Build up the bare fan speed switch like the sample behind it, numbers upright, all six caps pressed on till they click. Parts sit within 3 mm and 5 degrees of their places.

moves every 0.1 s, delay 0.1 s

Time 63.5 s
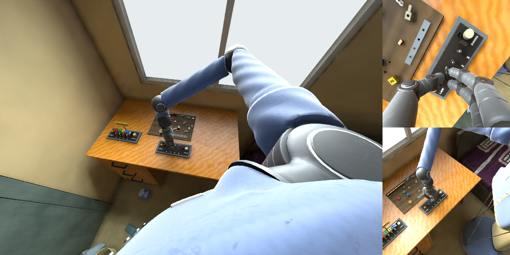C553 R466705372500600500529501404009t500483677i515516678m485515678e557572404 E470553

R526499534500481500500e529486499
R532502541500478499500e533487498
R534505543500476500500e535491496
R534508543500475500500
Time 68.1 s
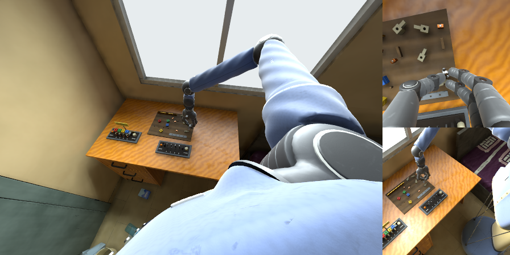C553 R499711414500600500589500454002t500487676i515514679m485509677e587562400 E470553

R472486453500524500500
R472489452499525500500
R471490452499525500500
R472492452500524500500
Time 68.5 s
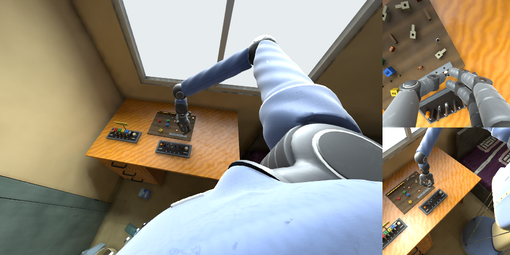C553 R487705394500600500566501425002t500487676i515514679m485509677e581564402 E470553

R473494454500524500500e472511503
R474496458499522500500e471508503
R480499465499518500500
R485501473500514500500
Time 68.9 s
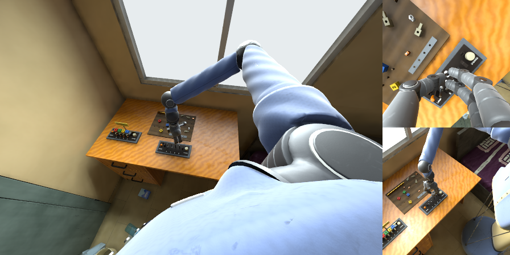C553 R476704375500600500537500407002t500487676i515514679m485509677e569569403 E470553

R491500484500508500500
R496500492499504500500
R498500496
hold
